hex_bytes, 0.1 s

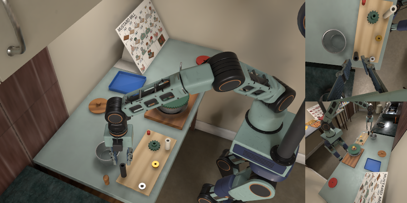R -116 943 606, -1 100 0, 100 1 -3, 39. Base. Camera 1070, 0 72 70, 100 0 0

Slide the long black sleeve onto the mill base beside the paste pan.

80C80686A800800800B76800800800
